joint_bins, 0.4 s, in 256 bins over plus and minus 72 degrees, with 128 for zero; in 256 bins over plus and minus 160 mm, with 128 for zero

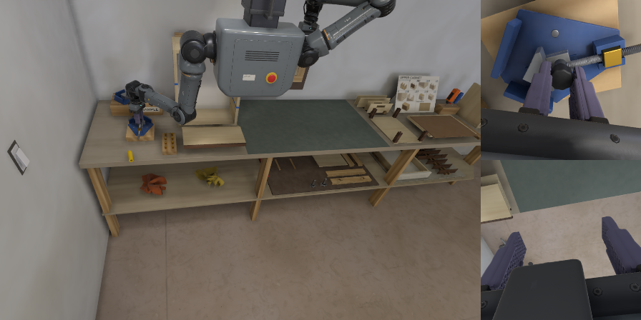R joints 17 132 13 140 -73 49 146, 270 -351 582, 0 0 -100, 0 -100 0, 94. L joints 3 3 41 89 10 -94 12, 348 535 96, 1 0 -100, -89 45 0, 25. Torso joints 683. Base. Camera -1044 349 1043, 70 -24 -67, -22 -97 12

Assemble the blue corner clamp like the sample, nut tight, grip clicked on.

128 128 128 128 128 128 128 255 130 128 138 127 86 127 69 62 128 128 128 128
